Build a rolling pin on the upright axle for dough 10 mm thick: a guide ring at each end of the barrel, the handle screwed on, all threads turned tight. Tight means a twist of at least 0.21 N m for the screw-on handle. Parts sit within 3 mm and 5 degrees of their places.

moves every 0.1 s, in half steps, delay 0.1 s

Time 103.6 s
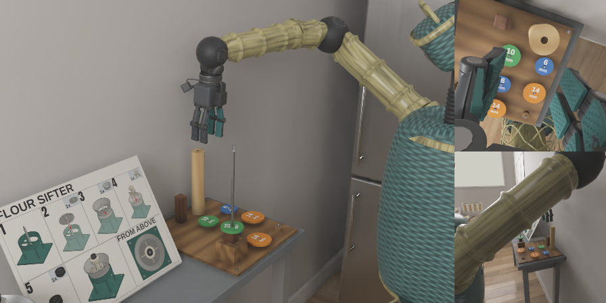C520 R484623630497600502559500581060e582564703

R475544526e483528507
R492532509
R500510500502500501500
hold
hold
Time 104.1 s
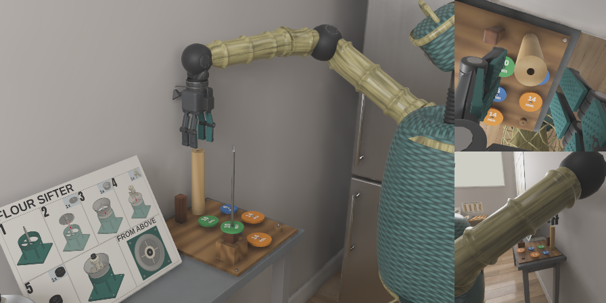C520 R479629636500600500560500580060e578571705

R500518500
R499540502501500502500
R499558502e493524512
R500562500e491528513
R500556500e491524511
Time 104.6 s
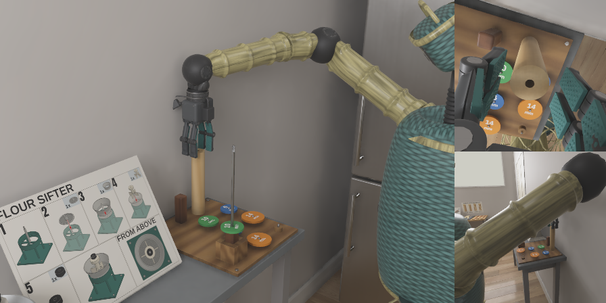C520 R479638636499600501560500580060e577573706

R500542500e494518508
R502526499
R502514499
hold
hold
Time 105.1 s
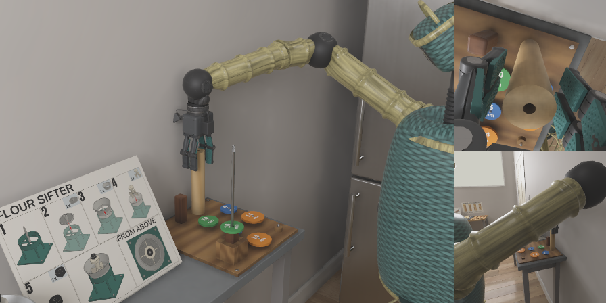C520 R479647636499600501560500580060e576577707

R500500500500500500469
hold
hold
hold
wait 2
R499484498
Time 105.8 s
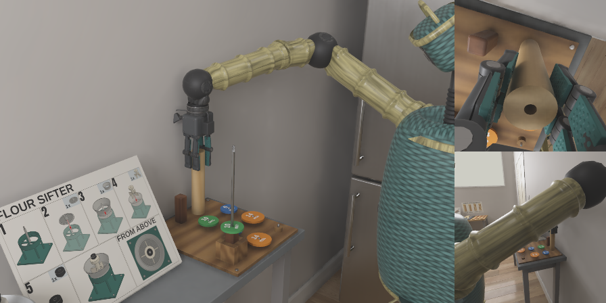C520 R479647636499600501560500580037e576577707

R499470498
R501458498
R501452498e507486496
R504434486e507478489
R509420474e508466479
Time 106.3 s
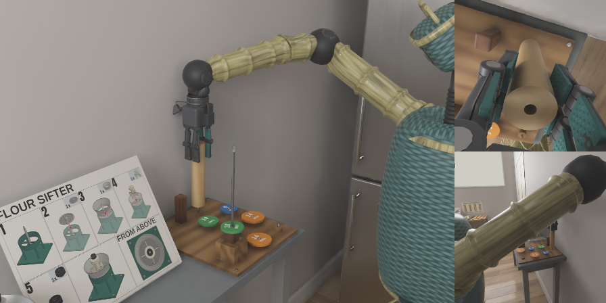C520 R479639636499600501560500580037e577574706

R515410454e507458469
R520412442e505456461
R521416437e506456458
R521414437e506458457
R523414437e505460455
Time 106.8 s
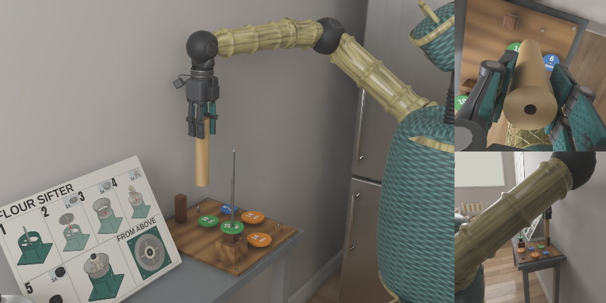C520 R483617624499600501560500580037e579563698

R523414437e505460455
R523416437e504462451
R522418435e505462448
R523418432e504464444
R523420430e505464442
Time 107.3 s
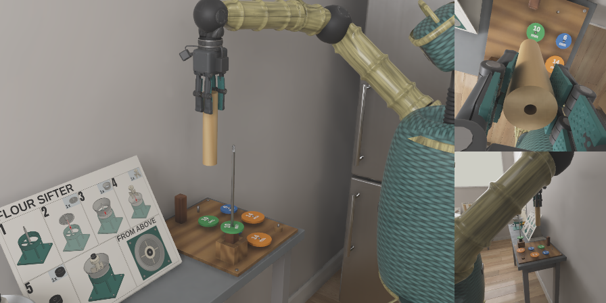C520 R489594607499600500560500580037e580553684

R524424428e505468440
R526426425e506468438
R527430423e506470436
R527436423e505474434
R525450432e505480442
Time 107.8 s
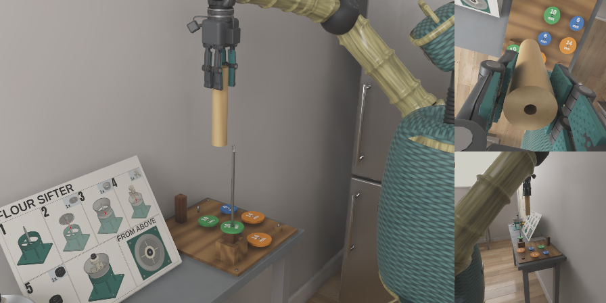C520 R495575589499600501560500580037e581544668

R519464446e504486457
R510480472e501492477
hold
hold
R500500500
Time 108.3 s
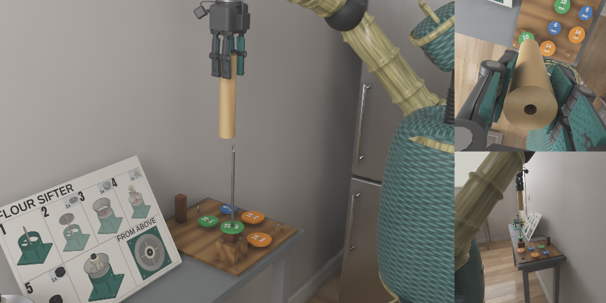C520 R500565575499600501560500580037e582540658

hold
hold
R501500498
hold
hold
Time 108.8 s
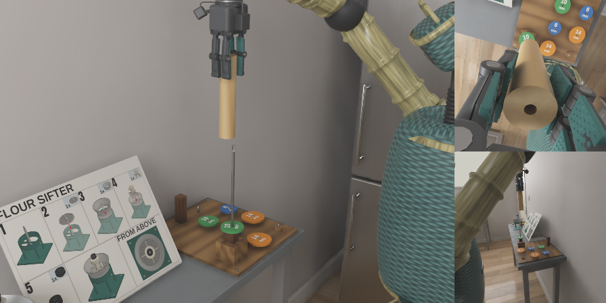C520 R500565575499600500560500580037e582540658

hold
hold
R510498491
R518500482
R521504479
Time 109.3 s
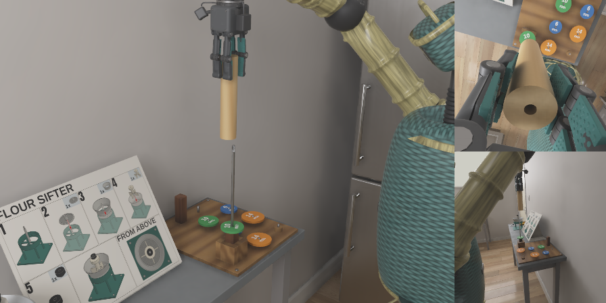C520 R501565574499600500560500580037e582540657

R518508482
R510510491
R503508497
R502508499
R502508499e495506506
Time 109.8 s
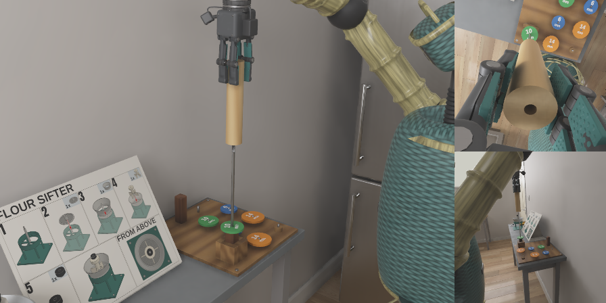C520 R504568571499600501560500580037e584539657

R500510500e494508506
R500510500
R500506500
hold
hold
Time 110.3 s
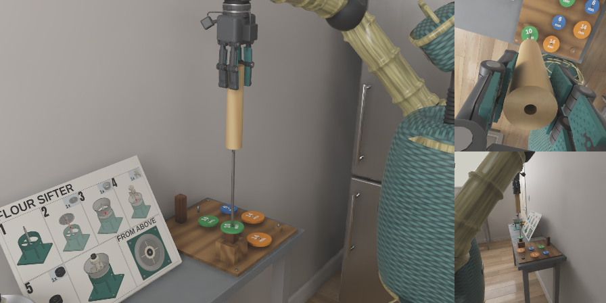C520 R504570571499600501560500580037e583540658

hold
hold
R501498502
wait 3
R500506500
R500516500
